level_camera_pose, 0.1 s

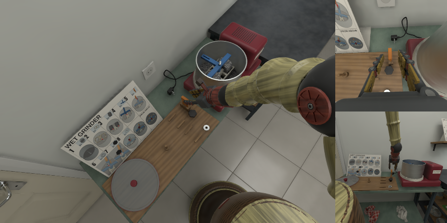R 38 788 414, -46 79 41, 67 0 75, 45. Base. Camera 951, -9 91 40, 100 10 0
R510697353454579541567500575045 B500500500

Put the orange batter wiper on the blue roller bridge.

R507700354454579541567500575036
